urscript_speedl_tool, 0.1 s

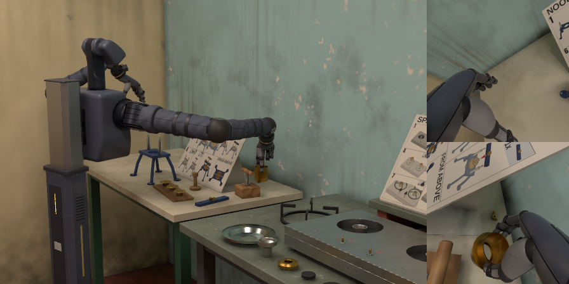R 198 620 2622, 0 100 0, 0 0 100, 50, tips 15 13 124, 24 78 126, 6 78 125, -10 40 59, -21 40 53. L -392 388 3050, 0 100 0, -79 0 -62, 96, tips 15 12 123, 21 -106 124, 4 -106 125, -13 -107 122, -28 -104 102. Base. Camera 1482, 0 19 98, 100 1 0

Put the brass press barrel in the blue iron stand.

speedl(in_tool([0.005, -0.060, -0.224, 0.00, -0.01, 0.23]), a=5) # right
rq_move(160) # right
set_thumb([0.000, 0.000, 0.000]) # right
set_index([0.000, 0.000, 0.000]) # right
set_middle([0.000, 0.000, 0.000]) # right
set_ring([0.000, 0.000, 0.000]) # right
set_little([0.000, 0.000, 0.000]) # right
speedl(in_tool([0.000, 0.000, 0.000, 0.00, 0.00, 0.00]), a=5) # left
rq_move(0) # left
set_thumb([0.000, 0.000, 0.000]) # left
set_index([0.000, 0.000, 0.000]) # left
set_middle([0.000, 0.000, 0.000]) # left
set_ring([0.000, 0.000, 0.000]) # left
set_little([0.000, 0.000, 0.000]) # left
set_base([0.000, 0.000, 0.00])
